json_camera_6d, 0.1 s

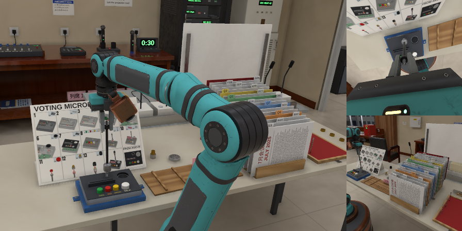R -234 41 1208, -6 93 37, 91 -9 40, 18. Base. Camera 737, 7 -93 -37
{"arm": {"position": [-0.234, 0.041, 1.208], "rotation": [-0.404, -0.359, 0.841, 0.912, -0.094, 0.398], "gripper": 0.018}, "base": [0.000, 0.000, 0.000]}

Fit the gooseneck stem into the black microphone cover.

{"arm": {"position": [-0.233, 0.043, 1.209], "rotation": [-0.404, -0.359, 0.841, 0.912, -0.083, 0.403], "gripper": 0.000}, "base": [0.000, 0.000, 0.000]}
